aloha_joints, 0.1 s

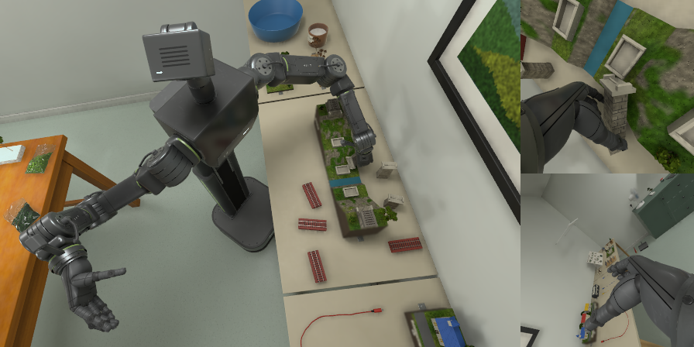R joints 126 135 -66 130 -81 67 -81, 264 -490 598, 88 47 -10, 44 -87 -22, 81, tips 13 -10 103, 18 89 104, 3 90 105, -11 90 102, -24 88 86. L joints 51 57 -81 86 53 -63 -17, 469 387 50, -19 64 -74, -56 55 62, 49, tips 13 2 105, 13 -81 105, 5 -37 63, -8 -34 55, -18 -33 50. Torso joints 883. Base. Camera 530 -290 1115, -33 29 -90, 80 59 -10
[0.896, 0.989, -1.418, 1.503, 0.931, -1.096, -0.289, 0.61, 0.013, 0.002, 0.105, 0.013, -0.081, 0.105, 0.005, -0.037, 0.063, -0.008, -0.034, 0.055, -0.018, -0.033, 0.050, 2.206, 2.357, -1.150, 2.265, -1.417, 1.175, -1.406, 1.00, 0.013, -0.010, 0.103, 0.018, 0.089, 0.104, 0.003, 0.090, 0.105, -0.011, 0.090, 0.102, -0.024, 0.088, 0.086, 0.883, 0.000, 0.000, 0.000]

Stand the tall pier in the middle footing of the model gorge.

[0.884, 0.983, -1.420, 1.481, 0.926, -1.073, -0.295, 0.60, 0.013, 0.002, 0.105, 0.013, -0.081, 0.105, 0.005, -0.037, 0.063, -0.008, -0.034, 0.055, -0.018, -0.033, 0.050, 2.206, 2.358, -1.150, 2.265, -1.417, 1.174, -1.406, 1.00, 0.013, -0.010, 0.103, 0.018, 0.089, 0.104, 0.003, 0.090, 0.105, -0.011, 0.090, 0.102, -0.024, 0.088, 0.086, 0.883, 0.000, 0.000, 0.000]
